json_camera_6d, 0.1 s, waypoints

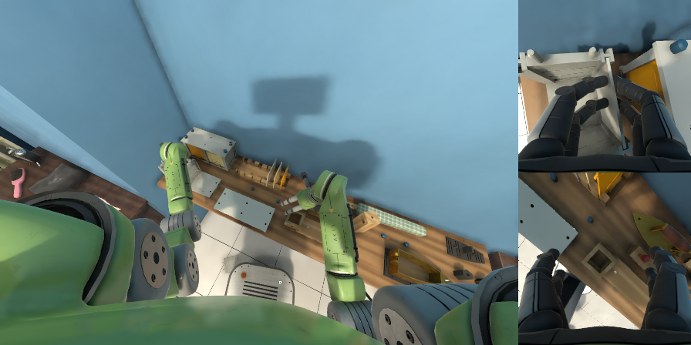R 172 123 707, -9 33 94, 94 -29 19, 126, tips 18 -74 147, 18 74 147, -18 74 147, -18 -74 147. L -409 -72 911, -31 2 95, 58 -78 20, 0, tips 18 14 147, 18 -2 143, -18 0 141, -18 15 147. Base. Camera 1649, 0 -55 -84
{"right": {"position": [0.172, 0.123, 0.707], "rotation": [-0.334, -0.900, 0.281, 0.938, -0.288, 0.193], "gripper": 0.126, "thumb": [0.018, -0.074, 0.147], "index": [0.018, 0.074, 0.147], "middle": [-0.018, 0.074, 0.147], "ring": [-0.018, -0.074, 0.147]}, "left": {"position": [-0.409, -0.072, 0.911], "rotation": [-0.750, -0.620, -0.232, 0.585, -0.785, 0.205], "gripper": 0.000, "thumb": [0.018, 0.014, 0.147], "index": [0.018, -0.002, 0.143], "middle": [-0.018, 0.000, 0.141], "ring": [-0.018, 0.015, 0.147]}, "base": [0.000, 0.000, 0.000]}

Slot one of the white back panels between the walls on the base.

{"right": {"position": [0.172, 0.123, 0.707], "rotation": [-0.334, -0.900, 0.281, 0.938, -0.288, 0.193], "gripper": 0.126, "thumb": [0.018, -0.074, 0.147], "index": [0.018, 0.074, 0.147], "middle": [-0.018, 0.074, 0.147], "ring": [-0.018, -0.074, 0.147]}, "left": {"position": [-0.409, -0.072, 0.911], "rotation": [-0.750, -0.620, -0.232, 0.585, -0.785, 0.205], "gripper": 0.000, "thumb": [0.018, 0.013, 0.148], "index": [0.018, -0.003, 0.143], "middle": [-0.018, 0.000, 0.142], "ring": [-0.018, 0.016, 0.147]}, "base": [0.000, 0.000, -0.001]}
